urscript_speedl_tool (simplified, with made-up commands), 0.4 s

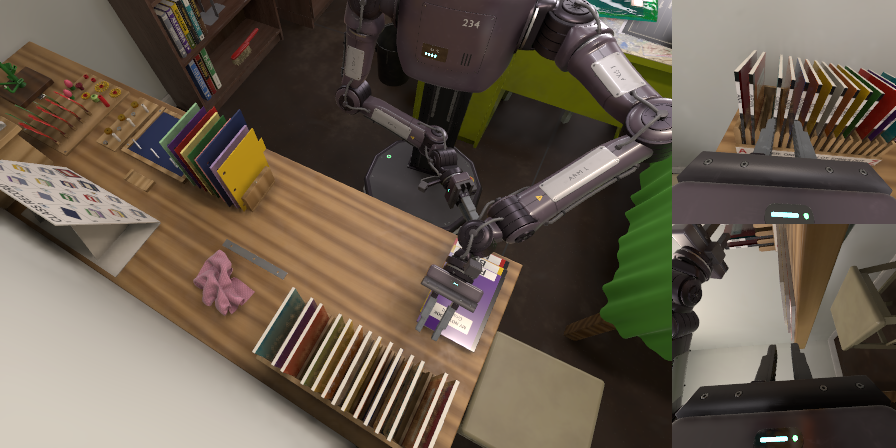R 301 928 445, 27 -1 -96, 0 100 -1, 20. L 127 778 131, -51 32 -80, -85 -7 52, 24. Base. Camera 950, -7 90 43, 100 8 0

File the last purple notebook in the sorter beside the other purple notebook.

right: speedl(in_tool([0.000, 0.000, 0.000, 0.00, 0.00, 0.00]), a=5)
right: rq_move(210)
left: speedl(in_tool([-0.141, -0.040, -0.106, -0.20, -0.56, -0.25]), a=5)
left: rq_move(199)
set_base([0.000, 0.000, 0.000])
